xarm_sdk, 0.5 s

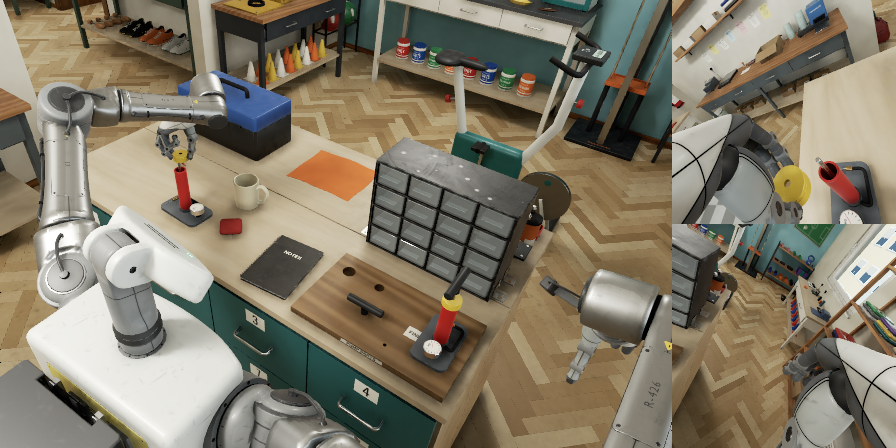R 463 -579 363, 0 0 -100, 93 -36 0, 104, tips 9 -10 133, 25 112 135, 7 113 135, -11 113 131. L 609 530 246, 0 -1 -100, 45 -89 1, 36, tips 14 -24 134, 26 -77 136, 6 -76 135, -11 -47 60. Base. Camera -200 -466 1026, 67 39 -64, 54 -84 6
right.set_servo_cartesian([462.5, -578.9, 363.3, -179.9, -0.1, 68.6])
right.set_gripper_position(850)
right.move_thumb(8.8, -10.0, 133.1)
right.move_index(24.9, 112.3, 134.9)
right.move_middle(6.5, 112.7, 135.3)
right.move_ring(-11.4, 113.1, 131.3)
left.set_servo_cartesian([608.7, 529.9, 246.1, 179.5, 0.2, 26.6])
left.set_gripper_position(298)
left.move_thumb(14.2, -23.9, 134.1)
left.move_index(25.7, -77.1, 135.6)
left.move_middle(6.3, -75.8, 135.1)
left.move_ring(-10.7, -47.1, 60.0)
base.move(0.0, 0.0, 0.0)

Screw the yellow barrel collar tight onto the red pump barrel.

right.set_servo_cartesian([462.6, -578.8, 363.2, -179.9, 0.0, 68.6])
left.set_servo_cartesian([606.6, 566.1, 249.3, 180.0, 0.0, 32.8])
left.set_gripper_position(178)
left.move_thumb(14.2, -53.9, 124.1)
left.move_index(23.6, -60.5, 131.7)
left.move_middle(6.0, -60.6, 130.1)
left.move_ring(-10.7, -46.4, 60.4)
base.move(-0.1, -0.1, 0.0)
